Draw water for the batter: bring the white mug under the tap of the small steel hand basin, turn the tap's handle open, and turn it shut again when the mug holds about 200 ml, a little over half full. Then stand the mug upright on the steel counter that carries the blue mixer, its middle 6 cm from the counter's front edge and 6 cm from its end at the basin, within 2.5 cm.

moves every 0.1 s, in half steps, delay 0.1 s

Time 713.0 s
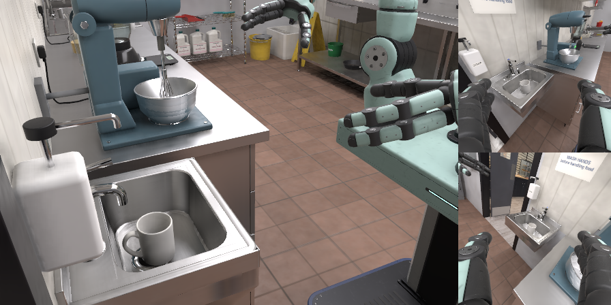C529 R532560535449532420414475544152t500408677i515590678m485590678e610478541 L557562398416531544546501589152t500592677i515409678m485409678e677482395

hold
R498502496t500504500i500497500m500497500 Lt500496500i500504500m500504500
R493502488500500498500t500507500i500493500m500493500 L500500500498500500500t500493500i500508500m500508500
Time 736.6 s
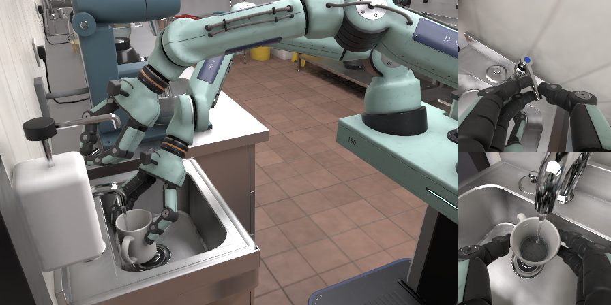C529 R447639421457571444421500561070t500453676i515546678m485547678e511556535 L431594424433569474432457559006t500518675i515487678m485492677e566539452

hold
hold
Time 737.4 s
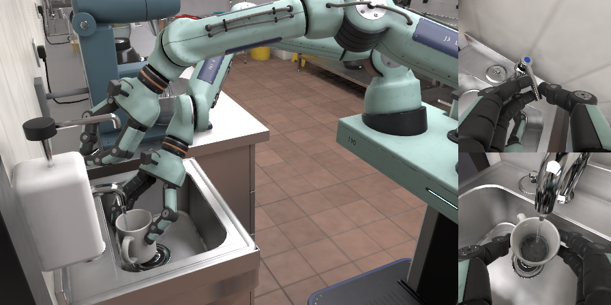C529 R447639421457571444421500561070t500453676i515546678m485547678e511556535 L431594424433569474432457559006t500518675i515487678m485492677e566539452

hold
hold
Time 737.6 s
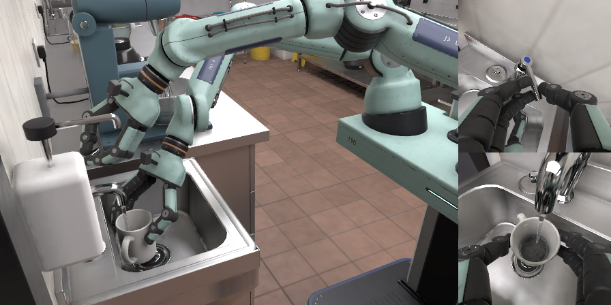C529 R447639421457571444421500561070t500453676i515546678m485547678e511556535 L431594424433569474432457559006t500518675i515487678m485492677e566539452

hold
hold
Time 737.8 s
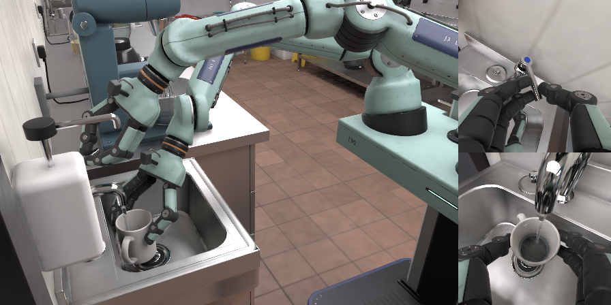C529 R447639421457571444421500561070t500453676i515546678m485547678e511556535 L431594424433569474432457559006t500518675i515487678m485492677e566539452

hold
hold
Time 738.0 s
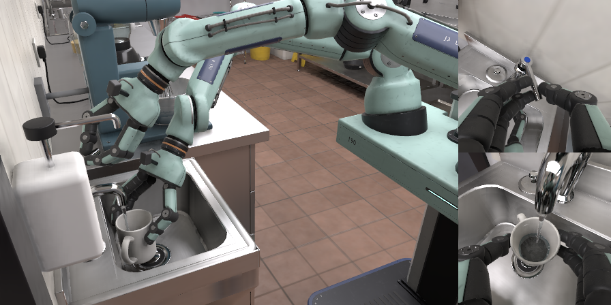C529 R447639421457571444421500561070t500453676i515546678m485547678e511556535 L431594424433569474432457559006t500518675i515487678m485492677e566539452

hold
hold
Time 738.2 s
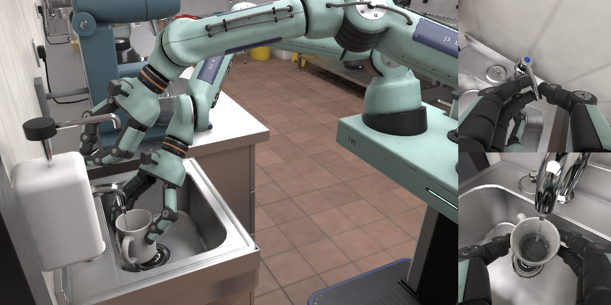C529 R447639421457571444421500561070t500453676i515546678m485547678e511556535 L431594424433569474432457559006t500518675i515487678m485492677e566539452

hold
hold
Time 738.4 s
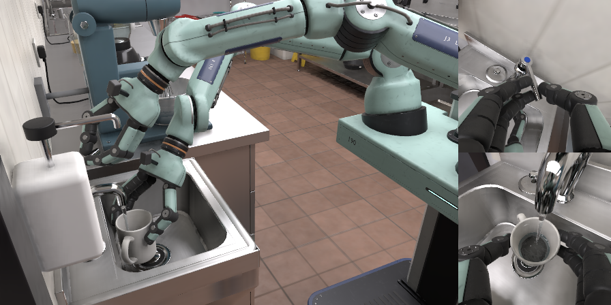C529 R447639421457571444421500561070t500453676i515546678m485547678e511556535 L431594424433569474432457559006t500518675i515487678m485492677e566539452

hold
hold
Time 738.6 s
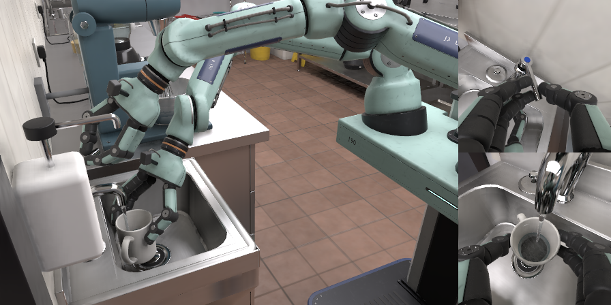C529 R447639421457571444421500561070t500453676i515546678m485547678e511556535 L431594424433569474432457559006t500518675i515487678m485492677e566539452

hold
hold
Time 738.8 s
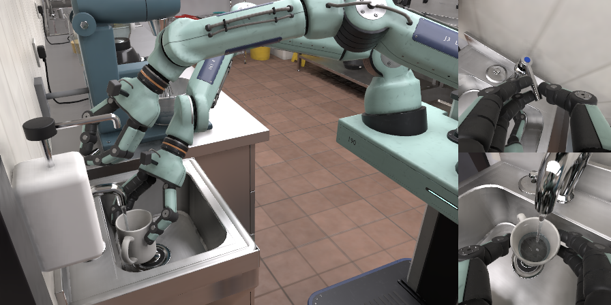C529 R447639421457571444421500561070t500453676i515546678m485547678e511556535 L431594424433569474432457559006t500518675i515487678m485492677e566539452

hold
hold
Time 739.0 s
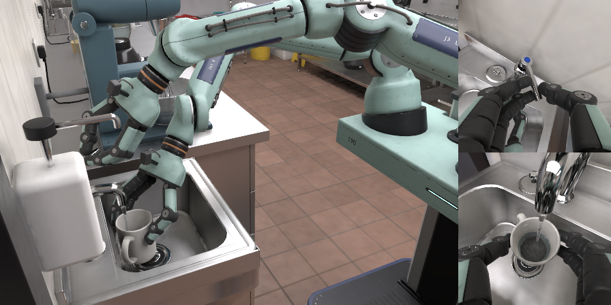C529 R447639421457571444421500561070t500453676i515546678m485547678e511556535 L431594424433569474432457559006t500518675i515487678m485492677e566539452

hold
hold
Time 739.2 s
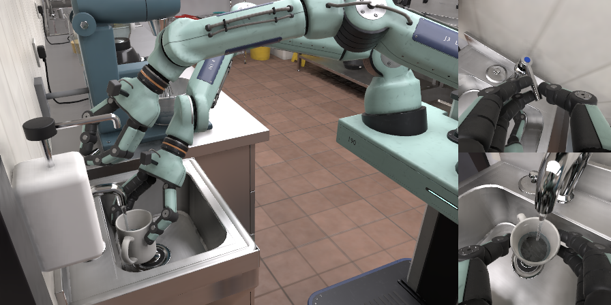C529 R447639421457571444421500561070t500453676i515546678m485547678e511556535 L431594424433569474432457559006t500518675i515487678m485492677e566539452

hold
hold
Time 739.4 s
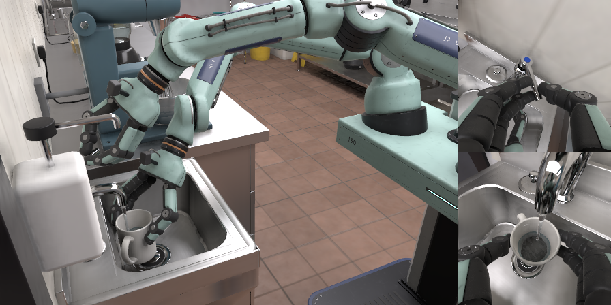C529 R447639421457571444421500561070t500453676i515546678m485547678e511556535 L431594424433569474432457559006t500518675i515487678m485492677e566539452

hold
hold
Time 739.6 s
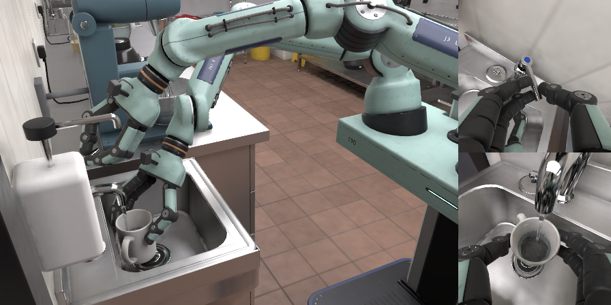C529 R447639421457571444421500561070t500453676i515546678m485547678e511556535 L431594424433569474432456559006t500518675i515487678m485492677e566539452

hold
hold
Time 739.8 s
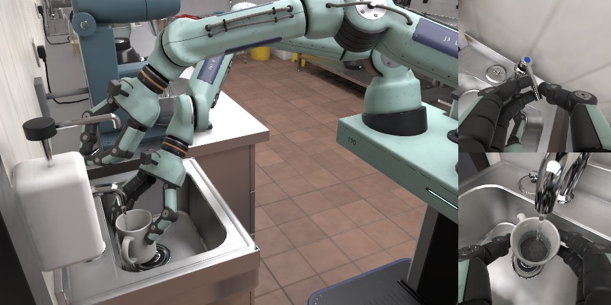C529 R447639421457571444421500561070t500453676i515546678m485547678e511556535 L431594424433569474432457559006t500518675i515487678m485492677e566539452

hold
hold
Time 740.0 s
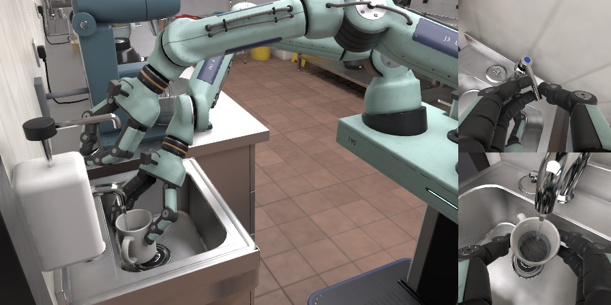C529 R447639421457571444421500561070t500453676i515546678m485547678e511556535 L431594424433569474432456559006t500518675i515487678m485492677e566539452

hold
hold
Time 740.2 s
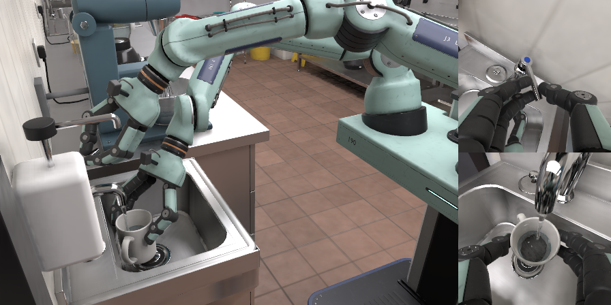C529 R447639421457571444421500561070t500453676i515546678m485547678e511556535 L431594424433569474432456559006t500518675i515487678m485492677e566539452

hold
hold
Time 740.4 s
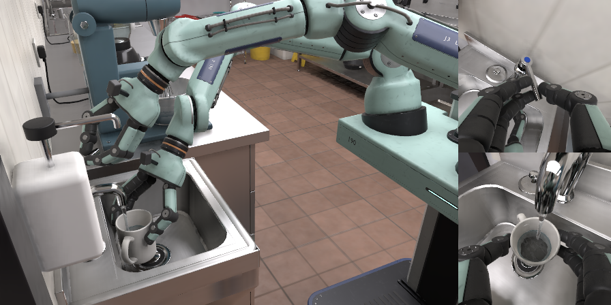C529 R447639421457571444421500561070t500453676i515546678m485547678e511556535 L431594424433569474432456559006t500518675i515487678m485492677e566539452

hold
hold
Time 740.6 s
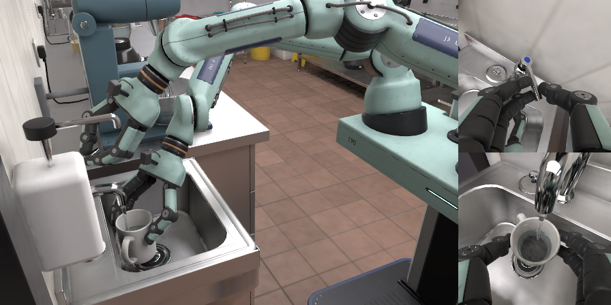C529 R447639421457571444421500561070t500453676i515546678m485547678e511556535 L431594424433569474432456559006t500518675i515487678m485492677e566539452

hold
hold
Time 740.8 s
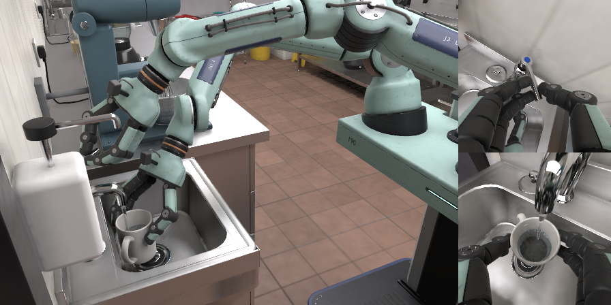C529 R447639421457571444421500561070t500453676i515546678m485547678e511556535 L431594424433569474432456559006t500518675i515487678m485492677e566539452

hold
L496500498500502500500
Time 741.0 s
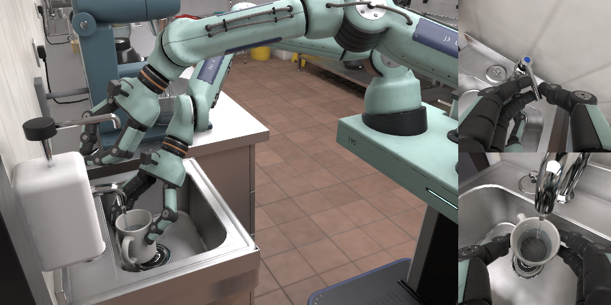C529 R447639421457571444421500561070t500453676i515546678m485547678e511556535 L431594424433569474432456559006t500518675i515487678m485492677e566539452

L500500496500508500500
L504500494500516500500
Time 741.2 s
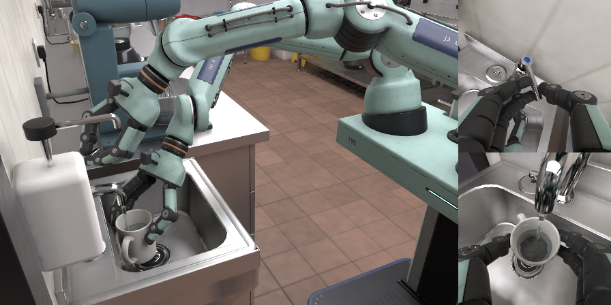C529 R447639421457571444421500561070t500453676i515546678m485547678e511556535 L431594424433570475433457560006t500518675i515487678m485492677e566538451

L509500490500524500500
L513500485500530500500
